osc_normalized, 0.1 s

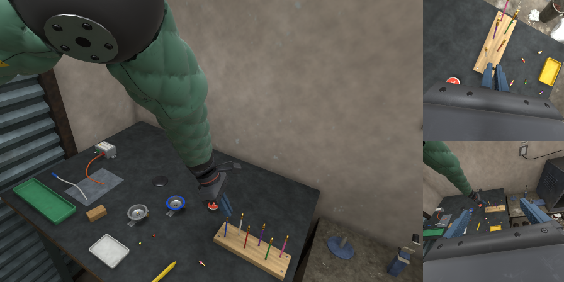R 636 -121 560, 53 78 -34, 83 -55 5, 110. L 785 341 147, 45 -21 -87, -43 -90 0, 7. Camera 648 -154 727, 12 83 -54, 99 -11 6

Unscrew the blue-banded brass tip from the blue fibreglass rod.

[0.000, 0.001, 0.000, 0.000, 0.000, 0.000, -1.00, 0.000, 0.001, 0.000, 0.000, 0.002, 0.009, 0.69]
